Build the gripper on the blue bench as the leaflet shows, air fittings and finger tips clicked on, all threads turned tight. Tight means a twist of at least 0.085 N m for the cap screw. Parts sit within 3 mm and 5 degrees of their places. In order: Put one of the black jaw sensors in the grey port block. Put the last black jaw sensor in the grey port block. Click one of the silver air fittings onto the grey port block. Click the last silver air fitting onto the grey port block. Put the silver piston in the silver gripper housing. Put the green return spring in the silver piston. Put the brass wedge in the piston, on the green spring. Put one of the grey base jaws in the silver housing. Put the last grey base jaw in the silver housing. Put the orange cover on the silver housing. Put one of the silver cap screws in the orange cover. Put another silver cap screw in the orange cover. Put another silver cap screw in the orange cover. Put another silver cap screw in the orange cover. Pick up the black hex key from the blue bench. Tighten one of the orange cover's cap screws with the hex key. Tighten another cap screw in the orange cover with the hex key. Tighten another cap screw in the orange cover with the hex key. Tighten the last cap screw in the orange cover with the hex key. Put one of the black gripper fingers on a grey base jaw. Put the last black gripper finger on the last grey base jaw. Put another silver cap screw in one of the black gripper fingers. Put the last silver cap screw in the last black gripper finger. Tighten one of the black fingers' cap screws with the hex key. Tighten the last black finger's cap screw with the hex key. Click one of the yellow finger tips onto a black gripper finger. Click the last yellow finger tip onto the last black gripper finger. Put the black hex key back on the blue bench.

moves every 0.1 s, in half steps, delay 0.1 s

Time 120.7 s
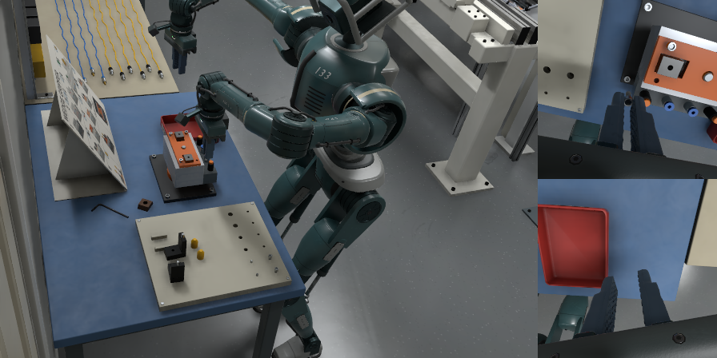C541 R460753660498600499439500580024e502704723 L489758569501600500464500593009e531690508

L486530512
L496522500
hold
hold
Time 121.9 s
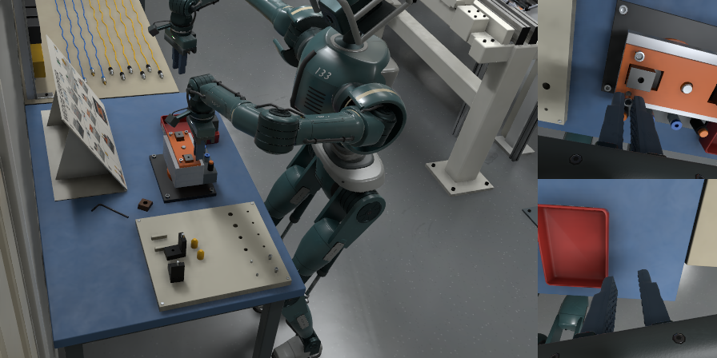C541 R460753660499600499439500580024e502704723 L484765573501600500466500594009e527694513

hold
L500500500
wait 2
L500506500
L500510500
L500512500
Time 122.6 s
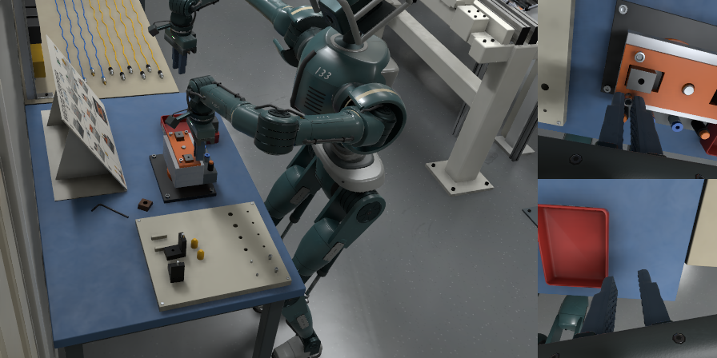C541 R460753660499600499439500580024e502704723 L484766573501600500466500594009e526694513

L500510500
hold
hold
L500504500502500499510
L500504500502500499505
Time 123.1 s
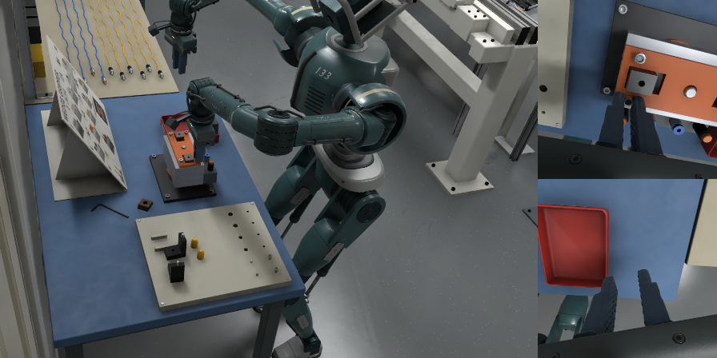C541 R460753660498600499439500580024e502704723 L484767573501600500466501594009e526695513

hold
hold
hold
hold
L500484500
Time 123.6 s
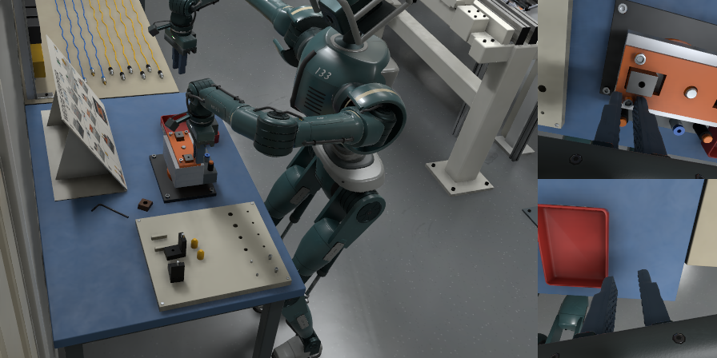C541 R460753660499600499439500580024e502704723 L484768573501600501466500594014e526696513

L497466499500502500500
L493450495500504500500
L482448487501508502506
L456474467503522505500e507494492
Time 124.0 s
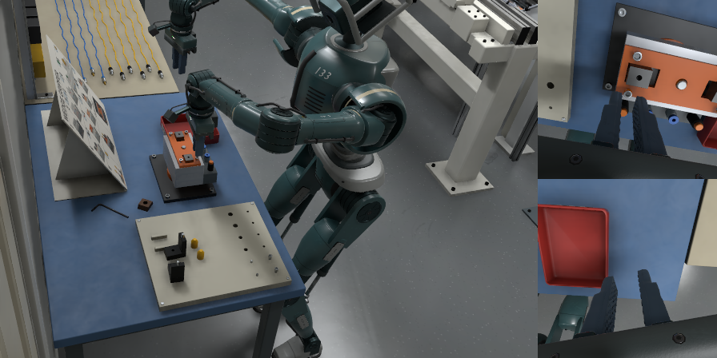C541 R460753660499600499439500580024e502704723 L483760572501600501468500595015e527693513

L433506449502536508500e503514489
L418530437503542510500e499534489
L411546431502546512500e495542494
L410554430502548512500
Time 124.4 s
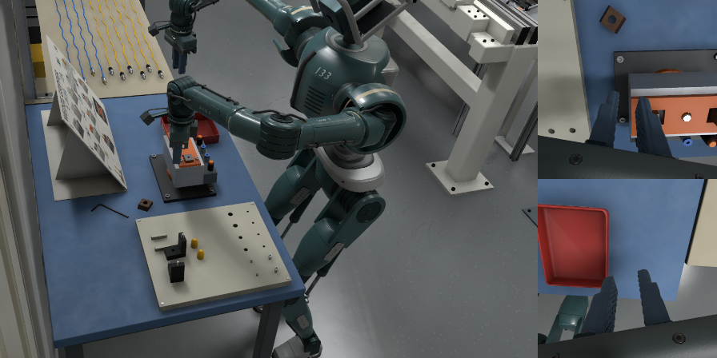C541 R460753660499600499439500580024e502704723 L468762561495600504495496600020e528695511

L411558431500548513500
L412564433498546514500
L415568440498544514500
L430574455497534513500
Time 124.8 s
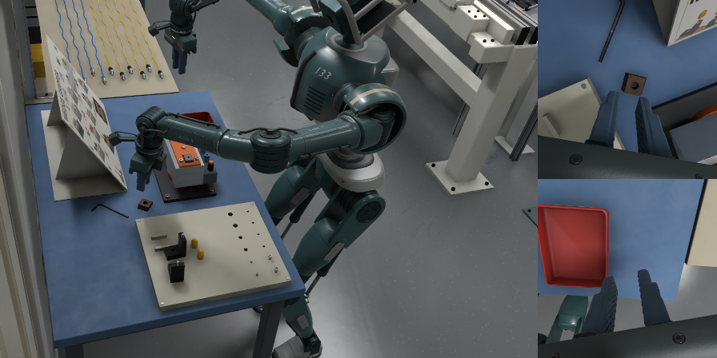C541 R460753660498600499439500580024e502704723 L448775546488599507530497595020e525707513

L447576471497524508500
L469560487498514505500
L486540498
L495520503
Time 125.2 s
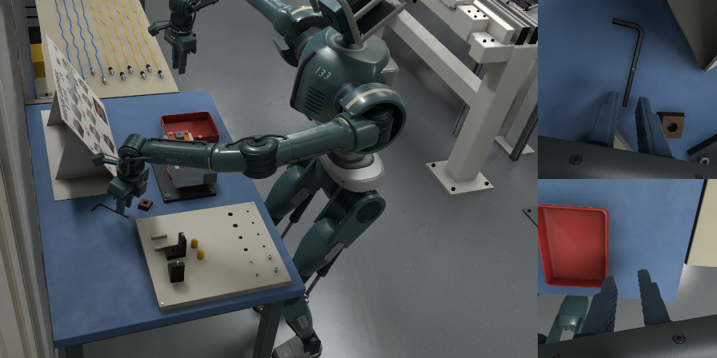C541 R459753660499600499439500580024e502704723 L439789540485598509545499589020e520719522

hold
L498500501
hold
hold
L500508500
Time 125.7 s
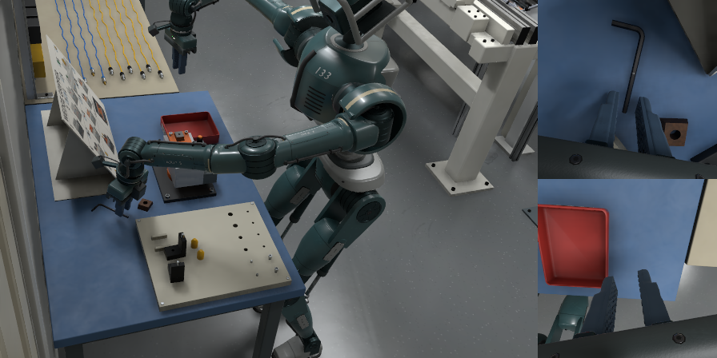C541 R460753660499600499439500580024e502704723 L438791540484598508545500589020e520721523

L498514501
L499516503
L499512503
L498508501
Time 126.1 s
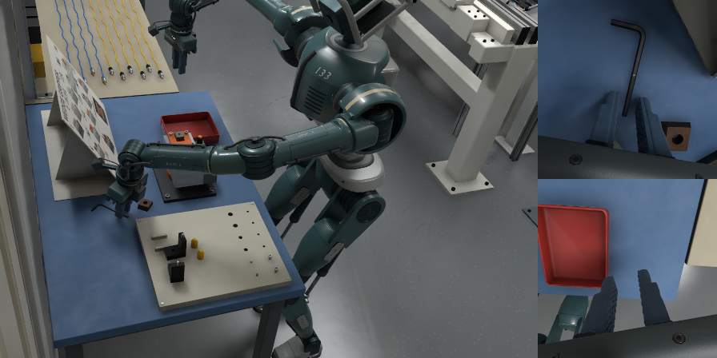C541 R460753660499600499439500580024e502704723 L438793541484598508545500589020e519722525

L498506501500500500480
hold
L500502500
hold
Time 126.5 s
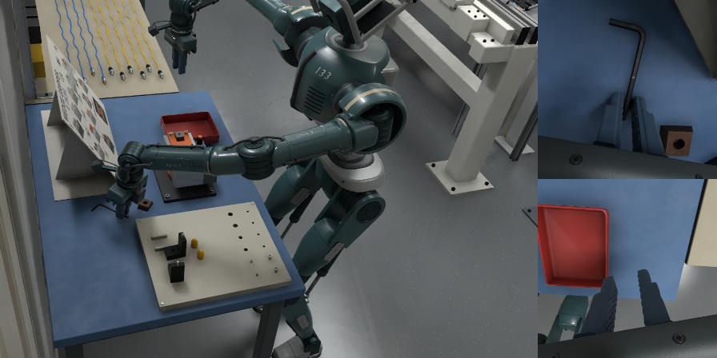C541 R460753660499600499439500580024e502704723 L438795541484598508545500589007e519723526

hold
hold
hold
hold
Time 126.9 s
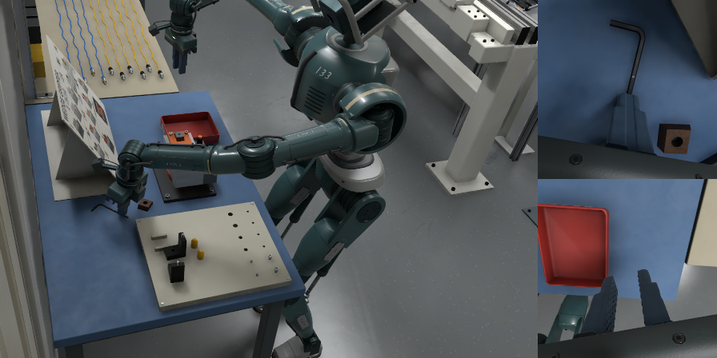C541 R460753660498600499439500580024e502704723 L438793541484598508545500589000e519723525

L500510500500500500520
hold
hold
hold
hold
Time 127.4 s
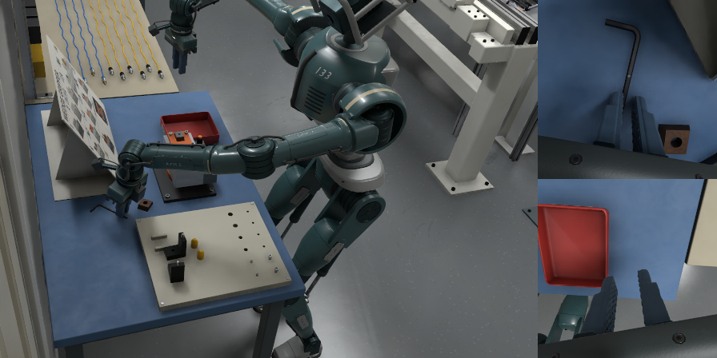C541 R460753660498600499439500580024e502704723 L438794541484598508545500589016e519723525

hold
hold
hold
L501490497e499486494
L504480498
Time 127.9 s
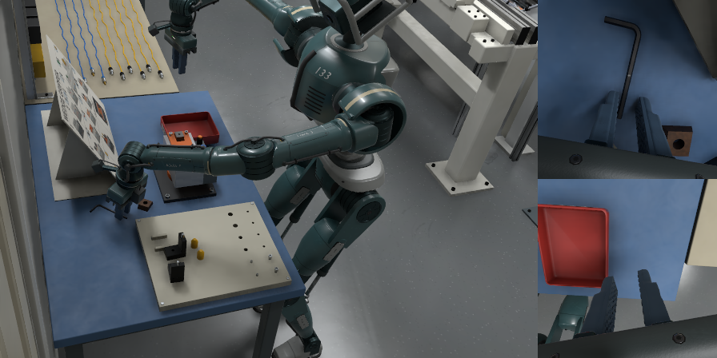C541 R460753660498600499439500580024e502704723 L438795541484598508545500589020e519723525

L504480498
L502488499
hold
L500498500
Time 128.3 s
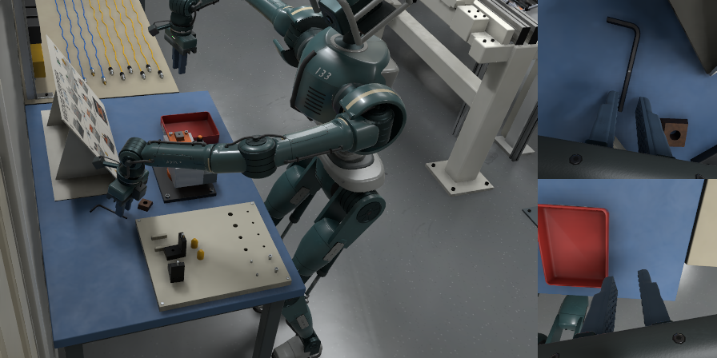C541 R460753660499600499439500580024e502704723 L438791541484598508545500589020e520720523

hold
hold
L497500495
L495502494
L494512496
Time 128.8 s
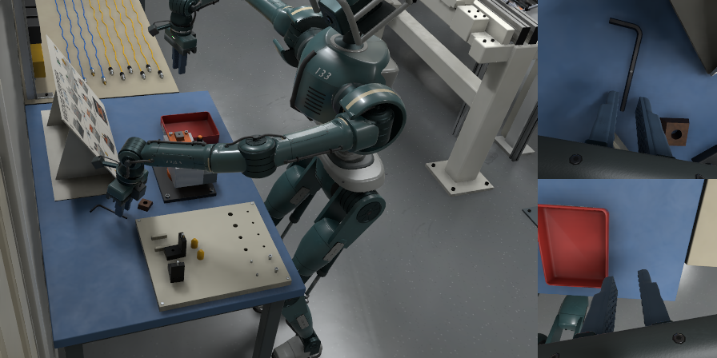C541 R460753660499600499439500580024e502704723 L438791540484598508545500589020e519720523

L496522502
L497520504
L498510501500500500480
hold
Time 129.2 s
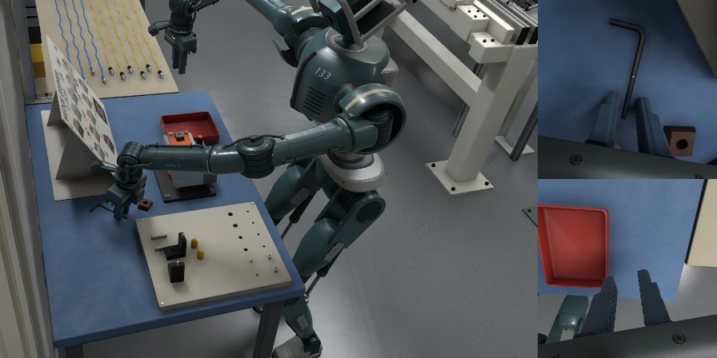C541 R460753660499600499439500580024e502704723 L437794540484598508545500589020e519723526

L500502500
hold
hold
hold
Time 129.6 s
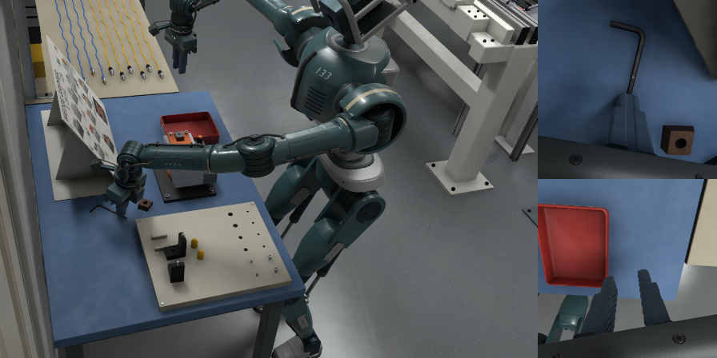C541 R460753660498600499439500580024e502704723 L437793540483598508545500589000e519722526

hold
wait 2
L500510500500500500520
hold
hold
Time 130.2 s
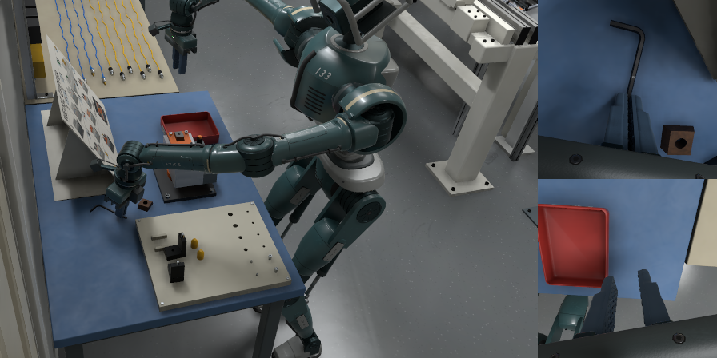C541 R460753660498600499439500580024e502704723 L437793540483598509545500589008e519722526

hold
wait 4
L503500496
L504490495
L504484495
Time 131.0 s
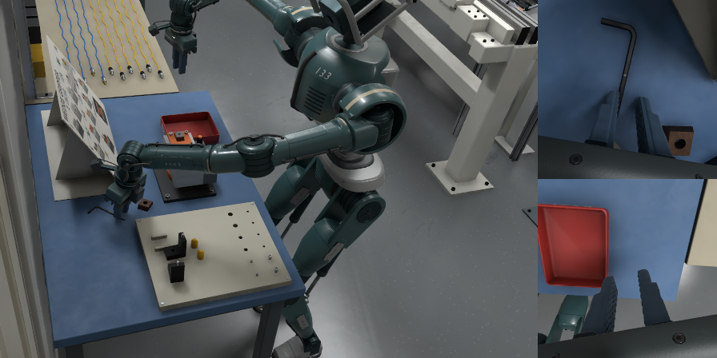C541 R460753660498600499439500580024e502704723 L437793540484598508545500589020e519722526

L504484498
hold
hold
hold
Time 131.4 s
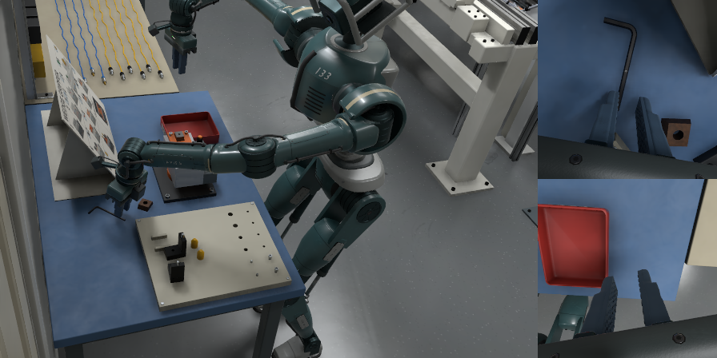C541 R460753660499600499439500580024e502704723 L438791540484598508545500589020e519721524

L499498494503500505500
L497496490506502512500
L499498489507502514500
L499502494506500512500
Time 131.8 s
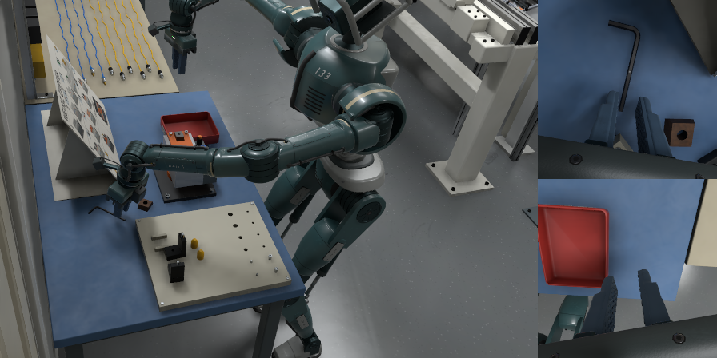C541 R460753660499600499439500580024e502704723 L437790538478597511546500589020e521720520

L498502496504500507500
L499500498
hold
hold
L498508501
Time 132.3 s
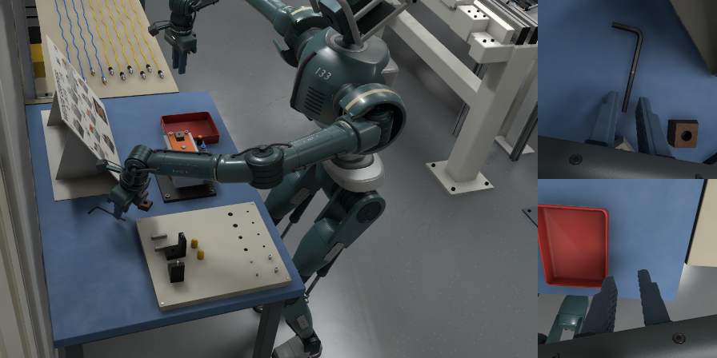C541 R460753660499600499439500580024e502704723 L437790537474596514546500589020e524721516

L496514502
L496516502
L496514500
L496510502
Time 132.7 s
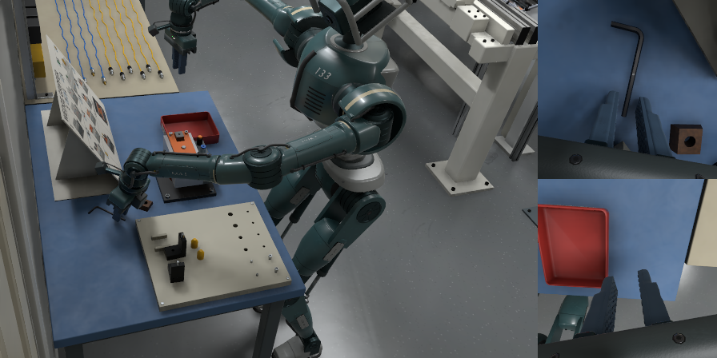C541 R460753660499600499439500580024e502704723 L437793538474596514546500589020e523722517

L496508502500500500480
hold
hold
L501502497500500500500
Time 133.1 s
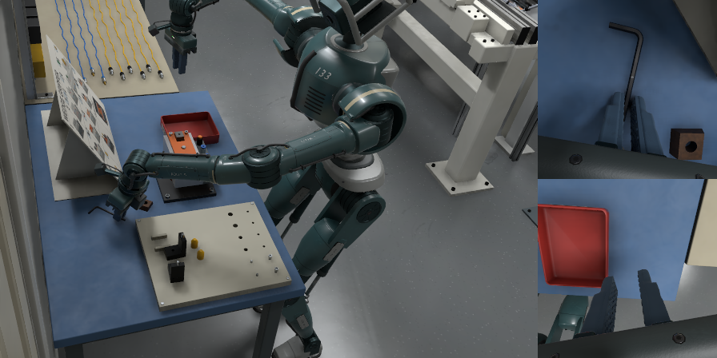C541 R460753660498600499439500580024e502704723 L436794538474596514546500589006e522724518

hold
hold
L500502500
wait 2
L500482500
L501458502e501470488
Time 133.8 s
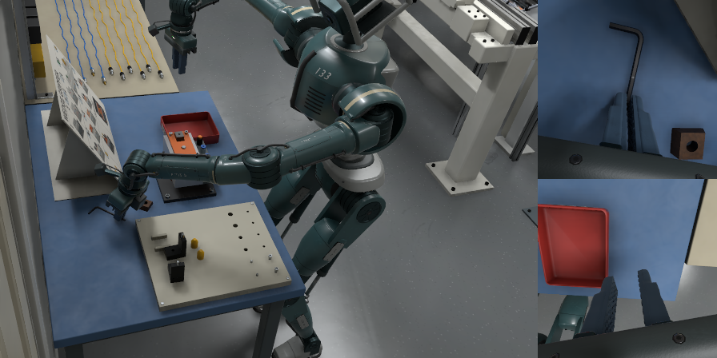C541 R460753660498600499439500580024e502704723 L436794538474596514546500589004e523724518

L508424512504502503500e509454470
L519402524507504505500e523444457
Re499494498 L536402544512508510500e535446446
L551412568516512514500
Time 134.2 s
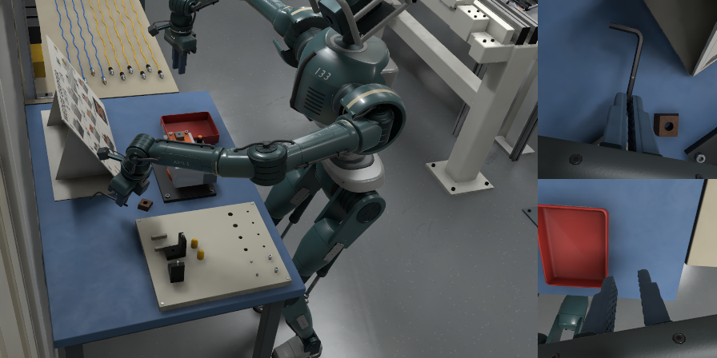C541 R459753660499600499439500580024e502703723 L438779541472595516547499588004e525715512

L564428582518514518500
L568428589520514521500
L572436591520514521500
L570440592521516523500e537486467
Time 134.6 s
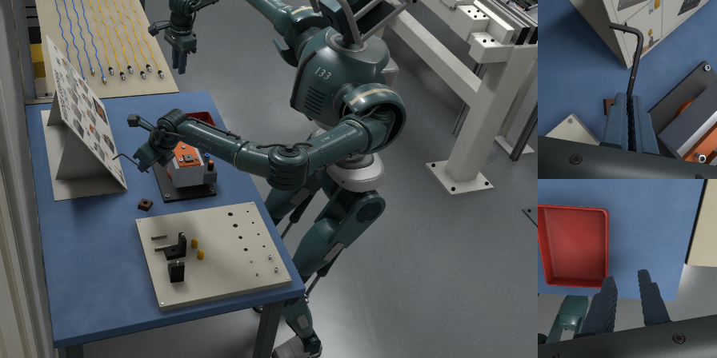C541 R460753660499600499439500580024e502704723 L451762557462587531555495583004e536707500

L572444596521516523500e530486475
R499496498 L574446595521514523500e524492481
R503478492496500497500 L574448595522514525500e518498486
R509456478491498491500 L574450595520514526500e508504494
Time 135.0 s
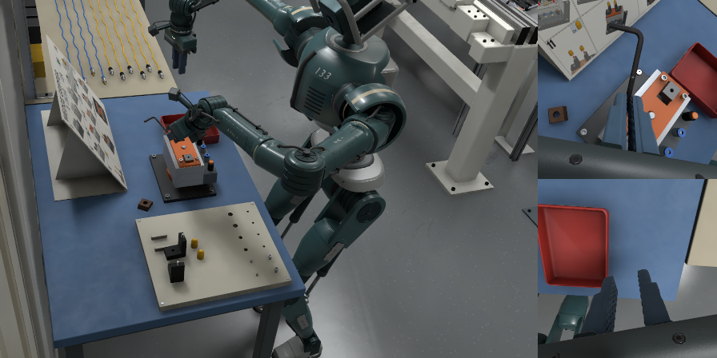C541 R460753660499600499439500580024e502704723 L467749577452574547565494576004e542704494

R524436442475496477500 L575454594520514526500
R540426407459494465500 L573460589519512524500
R548424388452494459500 L562478576515510521500
R550428384448494457500e471490470 L546498559511508517500
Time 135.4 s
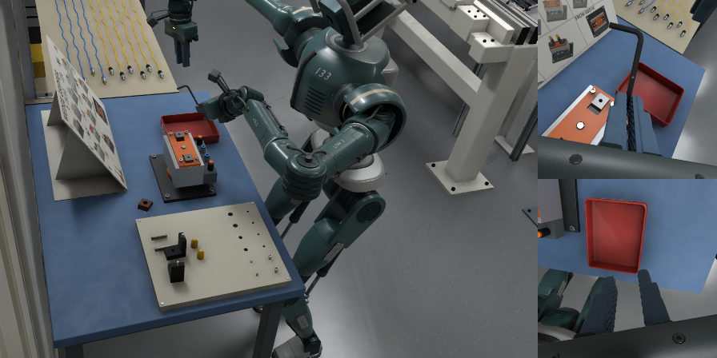C541 R465740648515597481439524576024e498701719 L484739598444555562573497568004e542708494

R552440388450494460500e475494473 L526514534507504510500
R548454397456496467500 L511522512
R538482424472498476500 L503518501501500502500
R524506459487500489500 L500508500
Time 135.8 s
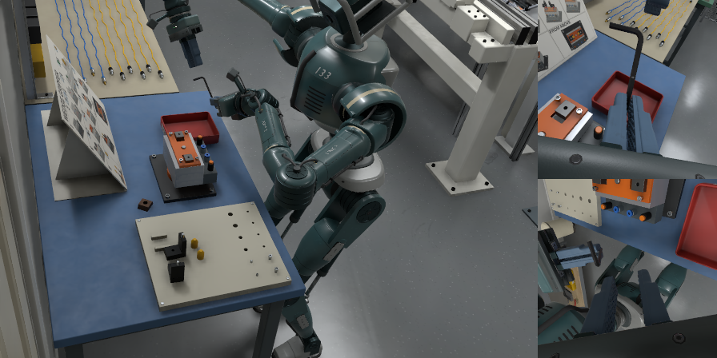C541 R476726623541576451449564557024e492700713 L491741606442547567575499566004e540717496

R513512482
R504504495497500499500
hold
hold
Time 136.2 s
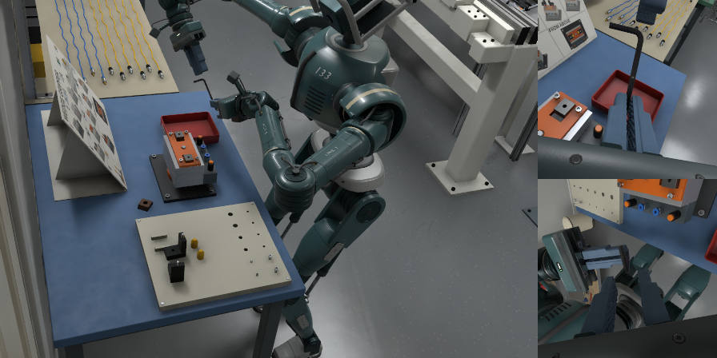C541 R479727617545571446453570553024e491701711 L491742606442547567575500566004e540718496

R504510495
R510518488
R517526480
R522534473
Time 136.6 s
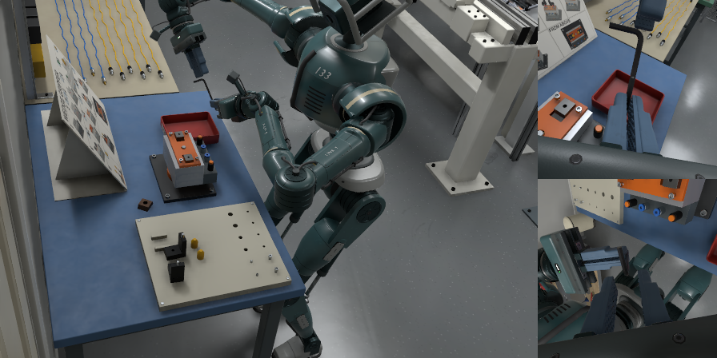C541 R480729616546571446453570553024e490702711 L491742606442547567575500566004e540718496

R526538471
R522536473499500498500
R515524481
R509512491500500500476
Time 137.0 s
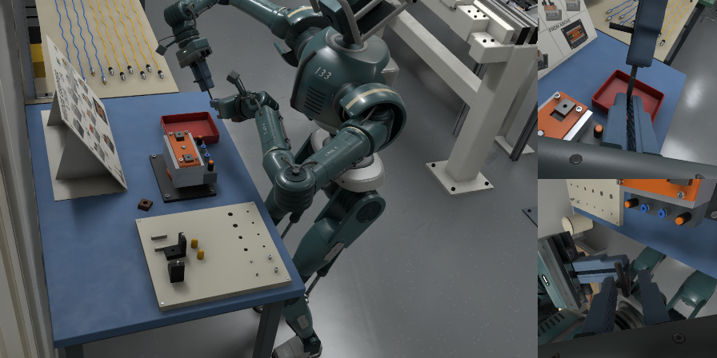C541 R485737610546571446453571553024e489704709 L491742606442547567575500566004e540718496

hold
R500502500
hold
hold
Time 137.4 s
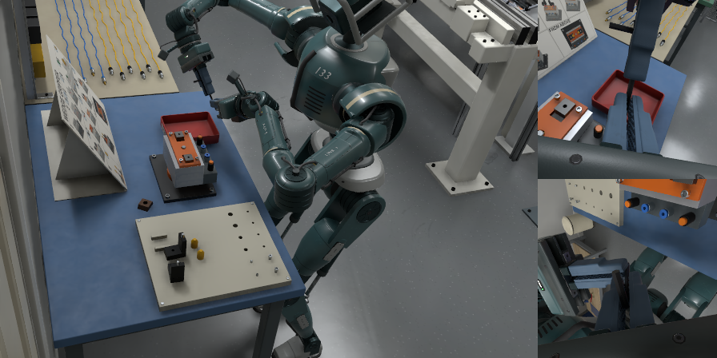C541 R486738609546571446453571553005e488705708 L491742606442547567575500566004e540718496

hold
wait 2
L500500500500500500520
hold
hold
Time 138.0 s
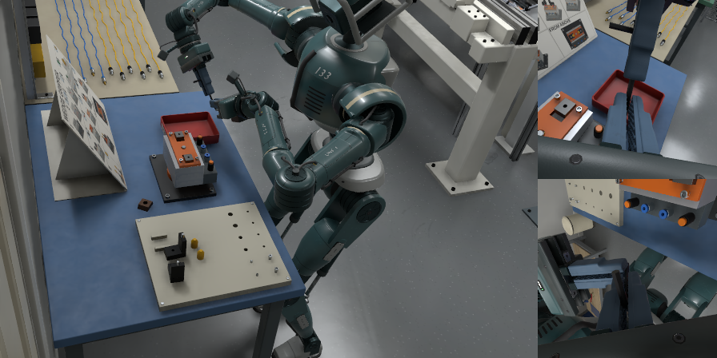C541 R486738609546571446453571553005e488705708 L491742606442547567575500566009e540718496

hold
hold
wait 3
L511492487
L522482473
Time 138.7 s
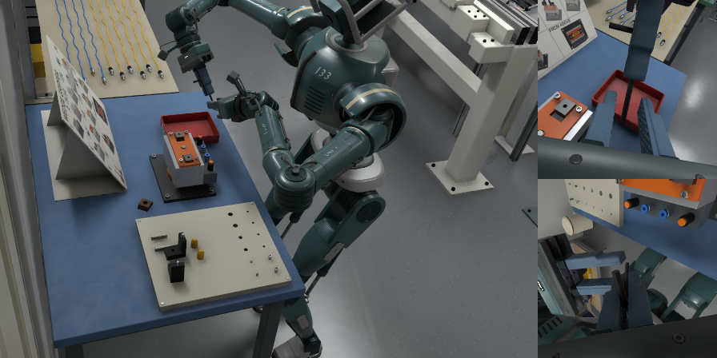C541 R486739609546571446453571553005e488705708 L491742606442547567575500566024e540718496

R497496495504496507500 L532476450494504501500
R491496491508492516500 L540478430486510503500
R483506489516488528500e482466464 L537492415478518505500
R477520485523484536500 L531504407471522504500e604426458
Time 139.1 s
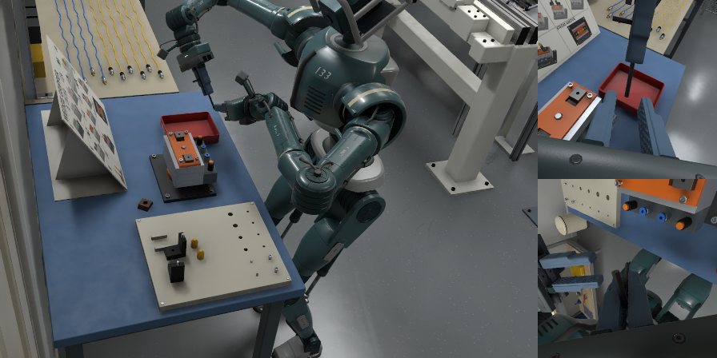C541 R485738608543575450447566553005e487703706 L497738596444550566577504563024e551710488

R471524483524482537500 L526506406469524505500e600440471
R472526485525480536500 L523508409469528505500e588472479
R475528486525480536500 L522512412469530505500e575508484
R473526482526480534500 L521516406469532505500
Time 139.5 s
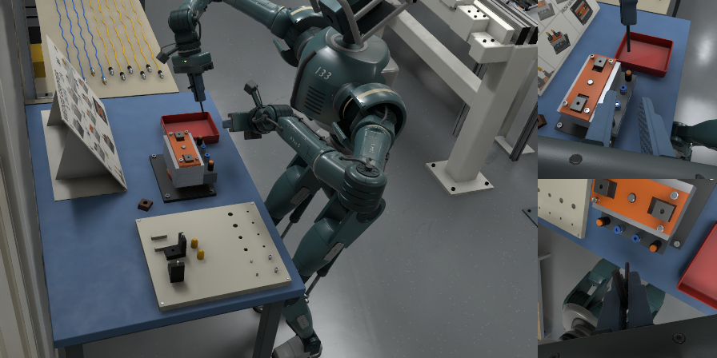C541 R479743605526592470425539554005e482695695 L504739576453562563587520546024e573699480

R468530482531478534500 L526520390464538505500
R472530485530478532500 L530522379462546504500
R481528489521484523500 L530526374461550502500
R488522495512490514500 L529530382462550501500
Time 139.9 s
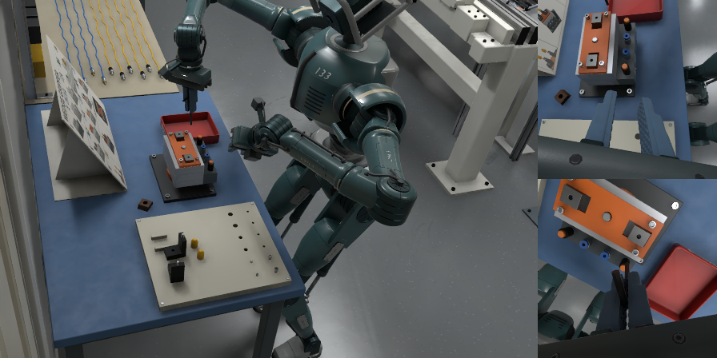C541 R473749601505600494411507545005e478690680 L509742552467576556594532513024e589704478

R495512498 L521538406470544499500
R500504500 L513542437479532499500e504500500
L504540473488518499500
L497530499
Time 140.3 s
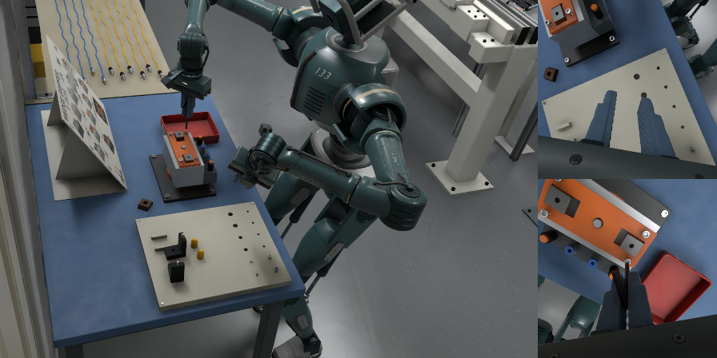C541 R472752600499600499409499542005e477690676 L514750532482587547592532476024e593706478

hold
hold
L500502500
hold
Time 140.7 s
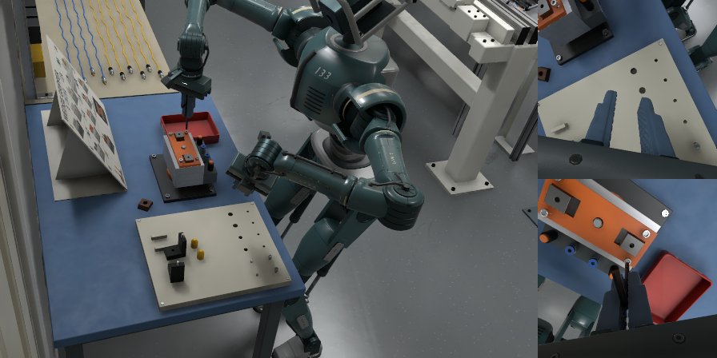C541 R472752600499600499409499542005e477690676 L513754532484587546591531473024e592706478

R500502500
R498510501
R498516501
R500516500
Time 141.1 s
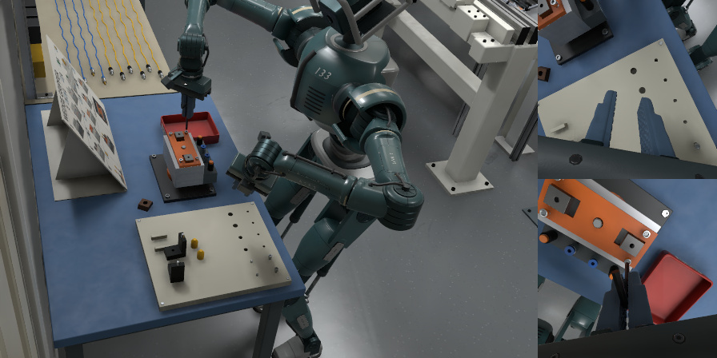C541 R472753601499600499409499542005e477690676 L513754532484588545591531473024e592706478

R500514500500514500500
R499508498500556500500
R499504498500596500500
R499504498500612500500e504482495 L499500498
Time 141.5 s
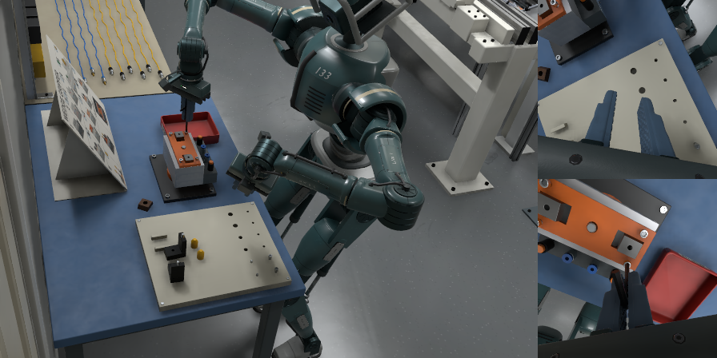C541 R472755601499600499418500557005e477691676 L514754532483588545591531473024e592706478

R500504500500614500500
R502504499500614500500
R502504499499614498500
R500504500499614498500e504484495
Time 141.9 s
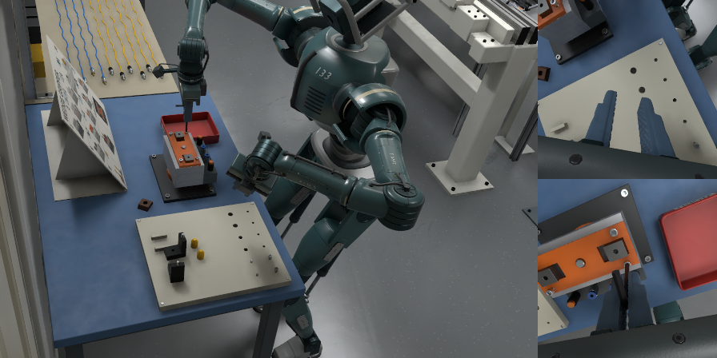C541 R472755600498600500489500599005e477688675 L514754532483588545591531473024e592706478

R502504499499614498500
R502504499500614500500
R502504499502612499500e505482493
R502504499501612497500
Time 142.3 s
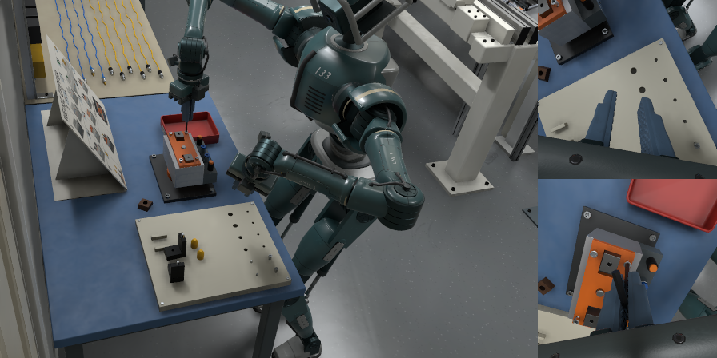C541 R472755600498600499569502572005e478684674 L513754532483588545591531473024e592706478

R502506499499614498500
R502506499499614498500e507480492
R502506499499612498500
R502506499501614497500
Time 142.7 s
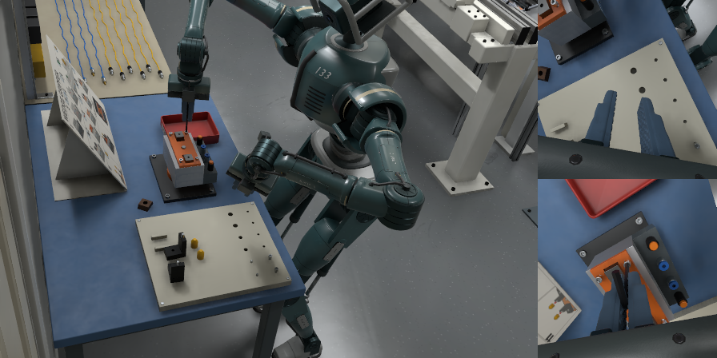C541 R471755600498600499600502496005e480680673 L513754532483588545591531473024e592706478

R502506499501614497500
R502506499500614500500e511476487
R502506499500614500500
R502506499499614498500
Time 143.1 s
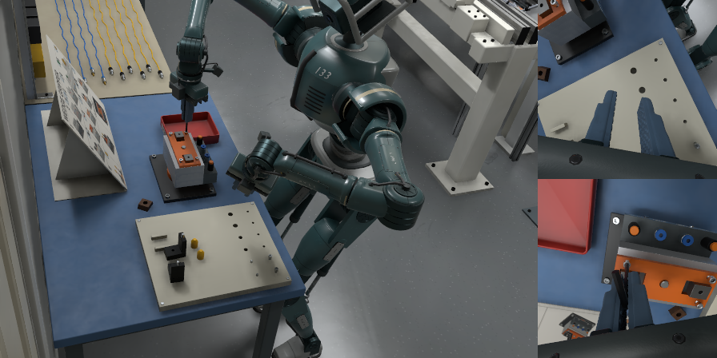C541 R471755600498600500562501422005e482675671 L513754532484588545591531473024e592706478

R502506499499614498500e512474485
R504506498499614498500
R504506498501614497500e505492493
R502506499501614497500e496508502
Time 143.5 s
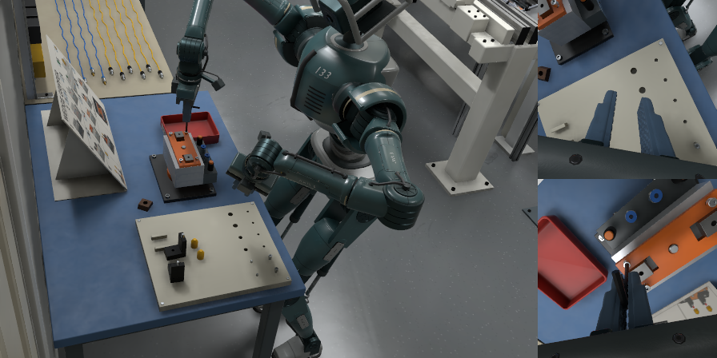C541 R471755600498600500481499402005e485669668 L513754532483588545591531473024e592706478

R502506499499614498500e498504501
R504506498499614498500
R504506498499600498500
R504506498499556498500
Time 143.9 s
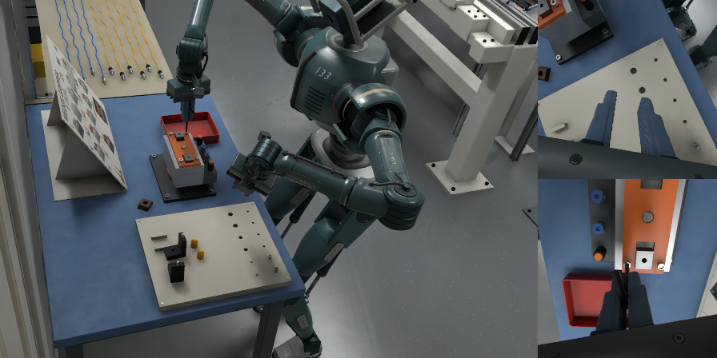C541 R471755601498600500413498450005e486668667 L514754532483588545591531473024e592706478

R504506498499518498500
hold
hold
R502496499499480498500
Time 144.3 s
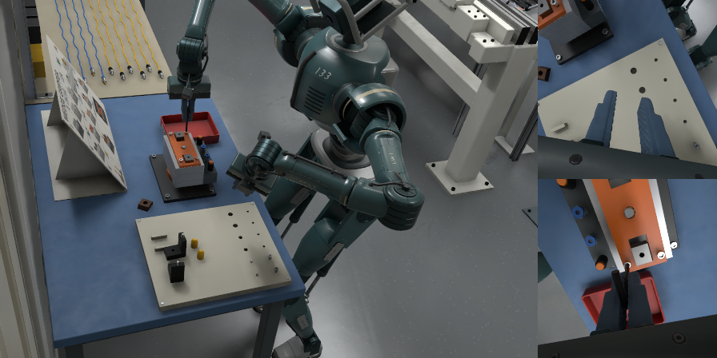C541 R471755601498600500404498474005e487666666 L513754532483588545591531473024e592706478

R500486500499456498500
R500484500499426498500
R500492500498400501500
R499500498498388501500
